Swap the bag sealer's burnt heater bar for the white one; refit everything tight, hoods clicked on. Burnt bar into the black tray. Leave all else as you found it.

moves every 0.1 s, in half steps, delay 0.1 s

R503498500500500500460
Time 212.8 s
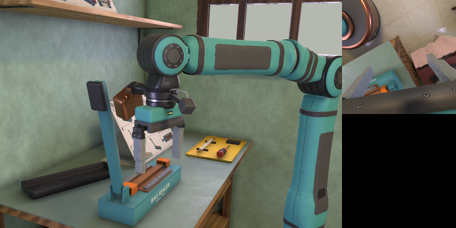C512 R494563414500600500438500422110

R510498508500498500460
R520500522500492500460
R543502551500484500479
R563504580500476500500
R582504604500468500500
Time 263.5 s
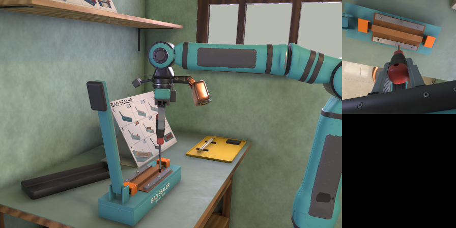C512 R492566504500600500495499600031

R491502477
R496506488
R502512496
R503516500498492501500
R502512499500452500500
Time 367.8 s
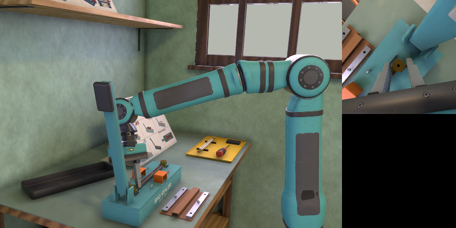C512 R472607475516595474415500448031

R504498499500412500500
R504498499500378500500
R503498500500378500500
R503498500500414500500
hold
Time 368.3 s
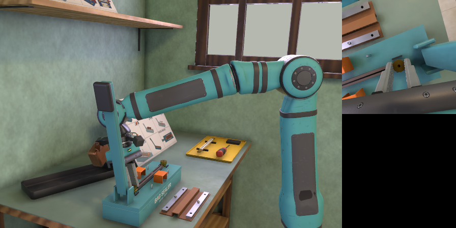C512 R473607475527595485451500413022

hold
hold
R503498500500500500500
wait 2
R503494500
R503492500
hold
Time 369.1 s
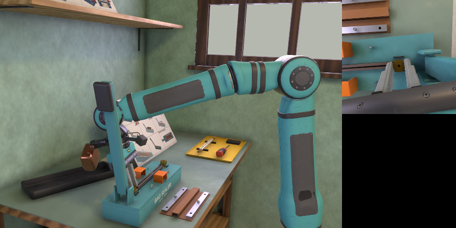C512 R473607475530595493477500403022

hold
hold
R500492500
R497488502
R483488514
R470494526
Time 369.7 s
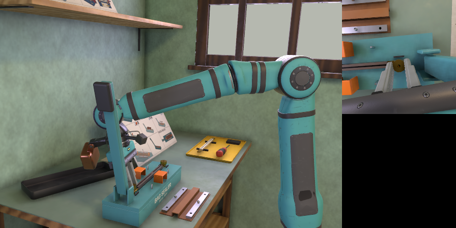C512 R473606475530595493477500403022

R461510535
R461522532
R474526523
R486520512
R498508504
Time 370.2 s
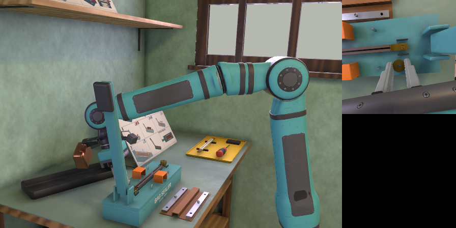C512 R465608481531595493477500403022

hold
hold
hold
R503498500500500500511
hold
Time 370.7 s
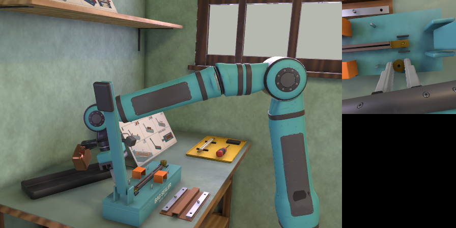C512 R464609482530595493477500403022

hold
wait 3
R503486500
R504472502501506502500
R509458513501524504500
R518454526502546506500
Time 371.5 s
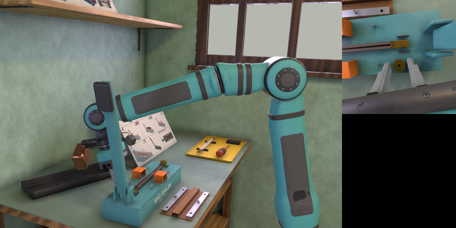C512 R464608482530595493477500403033

R530462547503578508500
R539476563506604508500
R543486572509622509500
R545490576510628508500
R547492574512630506500
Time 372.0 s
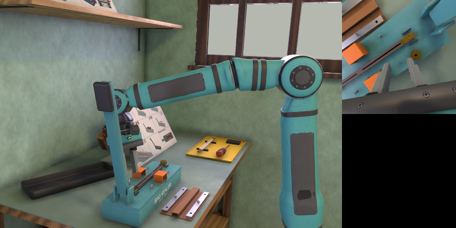C512 R470601492517597482426500433033

R548492576515630504500
R547492577516630501500
R547492577516630499500
R547494577514630495500
R547494577513630494500
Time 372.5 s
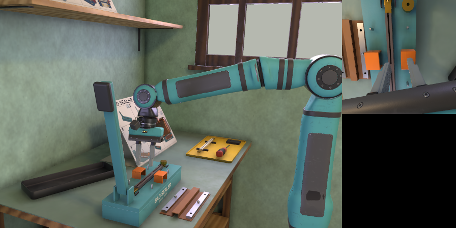C512 R480600509496599485404500526033

R547494577510630490500
R547494577509630489500
R545492576505626487500
R543492568505618487500
R533494555502594489500
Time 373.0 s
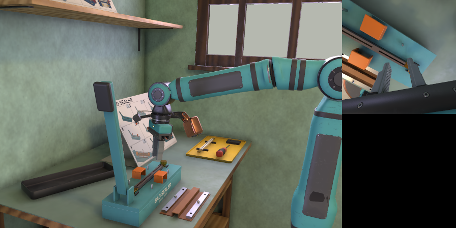C512 R490599526495600498470500595033

R525496539501568492500
R515498521499536496500
hold
hold
hold
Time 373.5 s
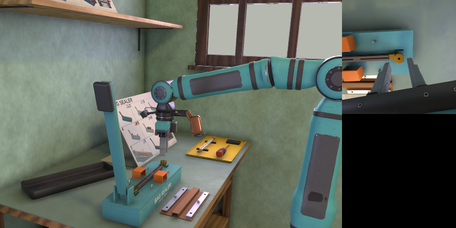C512 R495599534500600500518500598033

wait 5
R500510497
R500522497503502500500
R500536497
R502540499
R501532502
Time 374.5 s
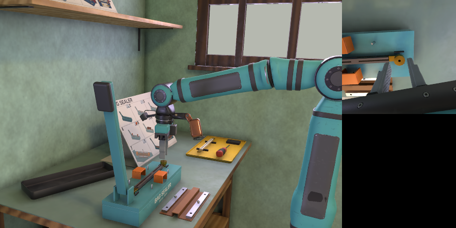C512 R494601534500600500519500598033

R503522500
hold
hold
hold
R500498500500500500467
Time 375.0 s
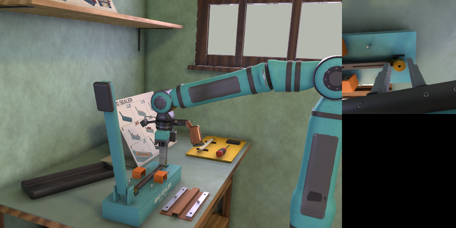C512 R494607534500600501519499598033

hold
hold
hold
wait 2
R502498499498454501500
R502498499500408500500
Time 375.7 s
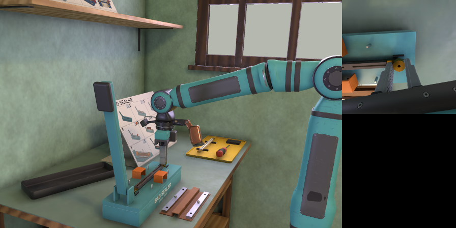C512 R494607534500600501518499598023

R502498499500372500500
R502498499502364499500
R502498499502364499500
R502498499502364499500
R500498500500364500500
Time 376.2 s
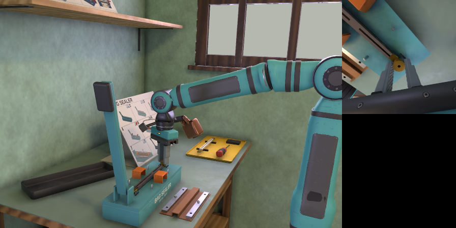C512 R494607534500600500431500572023

R500498500500364500500
R500498500500364500500
R500498500501364502500
R500498500501364502500
R500498500501364502500
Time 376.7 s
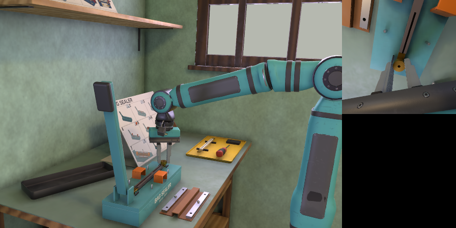C512 R495607534501600500403501476023

R500498500500364500500
R498498501500364500500
R498498501500364500500
R497498500498366501500
R500498497498366501500
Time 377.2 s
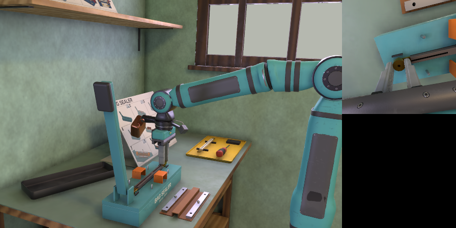C512 R495607534501600501472501404022

R502498499498364501500
R502498499498364501500
R502498499500364500500
R500498500500364500500
R500498500499364498500
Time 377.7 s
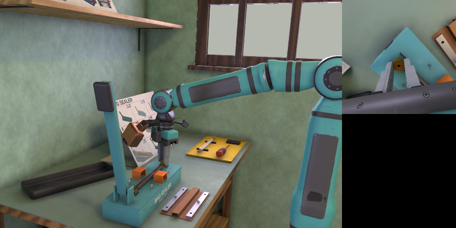C512 R495607534500600501568501427022

R500498500499364498500
R500498500499364498500
R500498500500364500500
R500498500500364500500
R500498500502366499500
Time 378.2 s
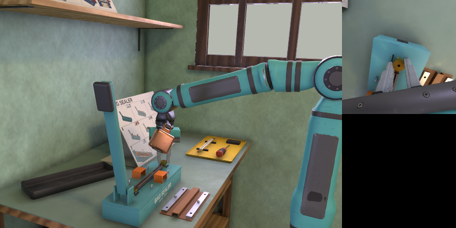C512 R495607534500600500599500512022

R500498500502372499500
R500498500502410499500
hold
hold
hold
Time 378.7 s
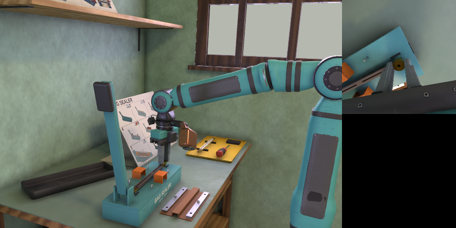C512 R495607534500600500560500580022

hold
R499498498500544500510
R499498498500590500509
R499498498501624502500
R502498499501632502500
R503498500501632502500
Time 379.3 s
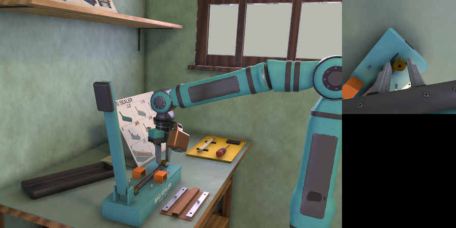C512 R494607534500600500587500549031

R503498500498632501500
R503498500498632501500
R502498499500632503500
R502498499501632502500
R502498499501630502500
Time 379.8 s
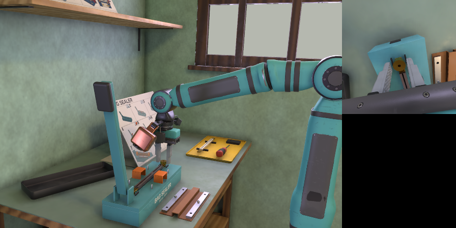C512 R494607534500600500588500452031

R502498499500630500500
R502498499501630502500
R502498499501632502500
R502498499501632502500
R502498499501632502500
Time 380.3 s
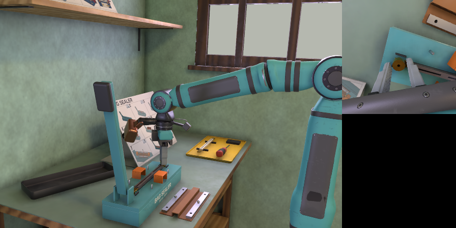C512 R494607534500600500507500400031

R502498499500630500500
R502498499500630500500
R503498500500630500500
R503498500501632502500
R502498499501632502500
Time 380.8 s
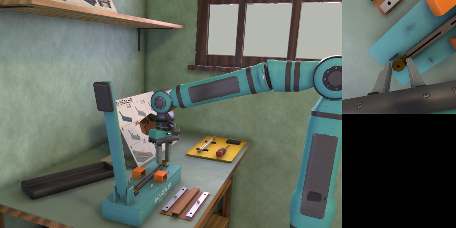C512 R494607534500600500419500441031

R502496499500632500500
R500498500500630500500
R500498500500630500500
R502498499500630500500
R502498499500632500500
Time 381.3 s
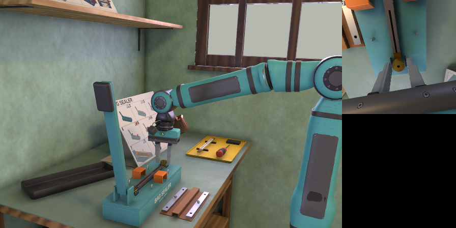C512 R494607534500600501407499537031

R502498499500632500500
R502498499500630500500
R502498499498598501500
R503498500498556501500
hold
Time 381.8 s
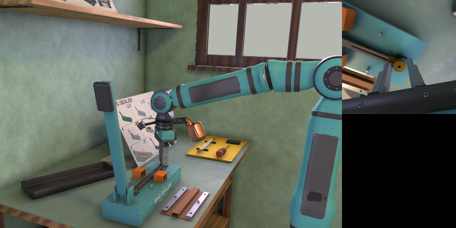C512 R494607534500600501478499597031

hold
hold
R502498499500454500469
R502498499499410498500
R502496499499376498500
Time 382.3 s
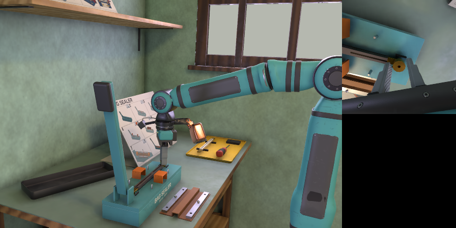C512 R494607534500600500481500598025

R502496499502368499500
R502496499500368500500
R502498499500368500500
R500498500500368500500
R500498500501368502500
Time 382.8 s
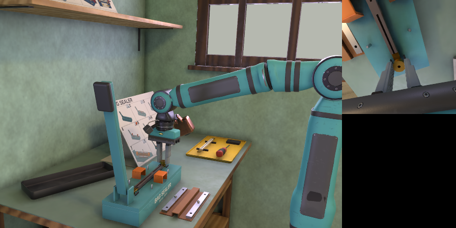C512 R495607534501600500408501539022

R500498500501368502500
R500498500500370500500
R500498500500370500500
R500498500500370500500
R500498500501368502500
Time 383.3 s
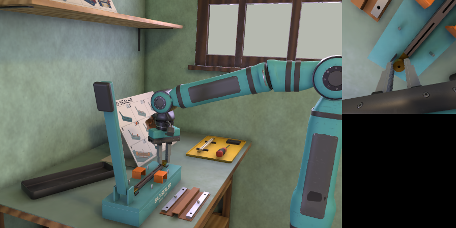C512 R495607534501600500418501443022

R500498500501368502500
R499498498498368501500
R499498498498368501500
R499498498498368501500
R499498498498368501500
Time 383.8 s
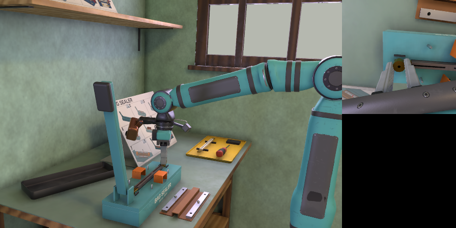C512 R495607534501600501504501400022

R499498498498370501500
R499498498500370500500
R499498498500370500500
R499498498499368498500
R499496498499368498500
